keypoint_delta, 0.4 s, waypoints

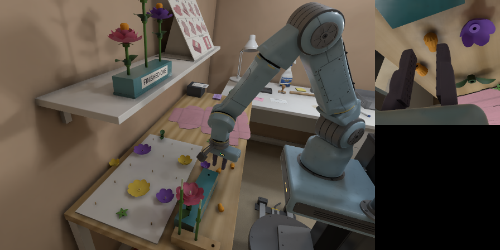R 135 488 576, 2 100 4, -85 0 53, 24. Base. Camera 535, 3 50 87, 100 -6 0

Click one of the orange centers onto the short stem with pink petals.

R503540502502499499502500500
